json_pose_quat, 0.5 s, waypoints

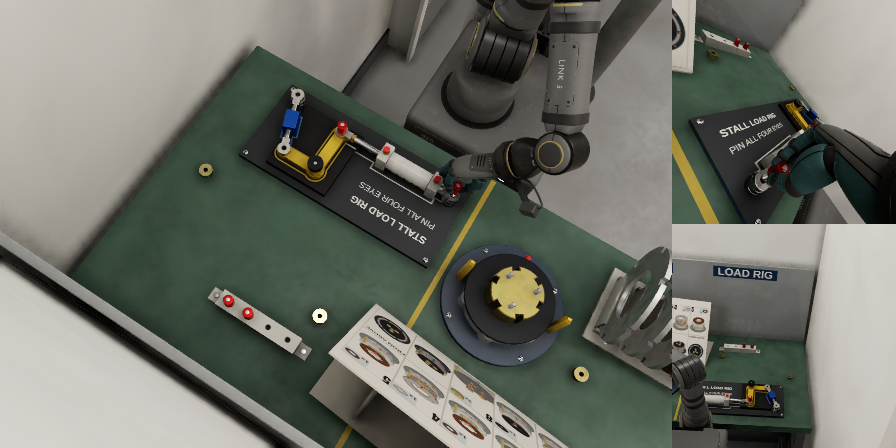R 298 60 80, 4 -3 -100, 26 -97 4, 7, tips 13 28 105, 18 48 106, 3 48 105. Base. Camera 790 63 1066, -30 -14 -94, -53 85 4
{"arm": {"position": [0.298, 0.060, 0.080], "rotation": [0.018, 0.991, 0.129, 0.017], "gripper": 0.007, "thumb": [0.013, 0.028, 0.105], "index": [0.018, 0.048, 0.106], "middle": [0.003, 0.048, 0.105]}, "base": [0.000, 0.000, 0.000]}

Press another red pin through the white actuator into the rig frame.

{"arm": {"position": [0.298, 0.059, 0.069], "gripper": 0.000, "thumb": [0.015, 0.045, 0.098], "index": [0.017, 0.035, 0.101], "middle": [0.003, 0.043, 0.103]}, "base": [0.000, 0.001, 0.000]}
